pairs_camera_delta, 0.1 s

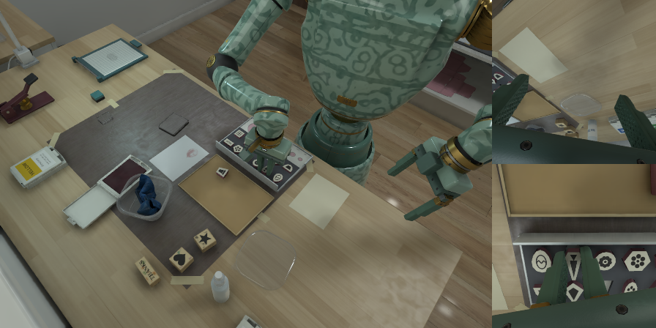R 53 12 896, -2 61 79, -87 -40 28, 16. L 333 60 686, -43 56 71, 5 80 -60, 100. Base. Camera 753, 2 -60 -80

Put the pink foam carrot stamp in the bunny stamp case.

R: position x=+1 y=+6 z=+6 rotation rx=-0.1 ry=+0.0 rz=+0.0 grip=-7 | L: position x=+0 y=+0 z=+0 | base forward=+0 left=+0 turn_left=+0.0
